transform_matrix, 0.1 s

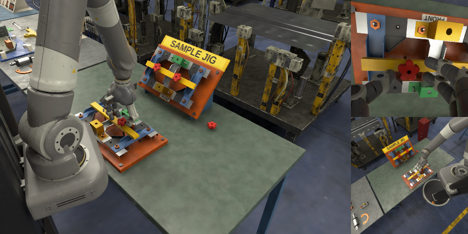R 310 299 122, -5 13 -99, -37 92 14, 50, tips 0 -38 176, 30 36 178, 0 35 178, -30 124 157. Base. Camera 105 -615 812, 35 72 -60, 90 -43 1
matrix: -0.929 -0.367 -0.049 0.310 -0.371 0.920 0.129 0.299 -0.003 0.138 -0.990 0.122; gripper: 0.050; thumb: 0.000 -0.038 0.176; index: 0.030 0.036 0.178; middle: 0.000 0.035 0.178; ring: -0.030 0.124 0.157
base: 0.000 0.000 0.000

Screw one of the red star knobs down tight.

matrix: -0.670 -0.735 -0.100 0.307 -0.742 0.664 0.093 0.303 -0.002 0.137 -0.991 0.122; thumb: 0.000 -0.039 0.176
